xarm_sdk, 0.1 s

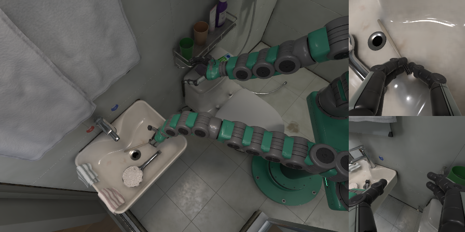R 769 -254 1080, 88 -21 -43, -24 -97 0, 84, tips 0 -52 145, 12 50 147, -12 50 147. L 974 -27 763, 56 7 -83, -19 -96 -21, 3, tips 0 11 146, 12 -7 146, -12 -12 147. Camera 741 279 1870, 10 -37 -92, -99 -5 -9
right.set_servo_cartesian([769.1, -254.2, 1079.8, 179.8, -64.3, -13.5])
right.set_gripper_position(569)
right.move_thumb(0.0, -51.5, 145.4)
right.move_index(11.5, 50.1, 146.7)
right.move_middle(-11.5, 50.0, 146.8)
left.set_servo_cartesian([973.8, -27.1, 763.0, -165.8, -31.6, -19.0])
left.set_gripper_position(23)
left.move_thumb(0.0, 11.2, 145.5)
left.move_index(11.5, -6.6, 145.9)
left.move_middle(-11.5, -11.9, 147.1)

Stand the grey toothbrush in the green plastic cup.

right.set_servo_cartesian([769.1, -254.1, 1079.8, 179.8, -64.3, -13.5])
right.set_gripper_position(572)
right.move_thumb(0.0, -52.3, 145.4)
right.move_index(11.5, 50.4, 146.7)
right.move_middle(-11.5, 49.8, 146.8)
left.set_servo_cartesian([973.8, -27.1, 765.0, -165.8, -31.5, -19.0])
left.set_gripper_position(0)
left.move_thumb(0.0, -1.8, 140.6)
left.move_index(11.5, 0.4, 142.9)
left.move_middle(-11.5, -0.9, 143.1)
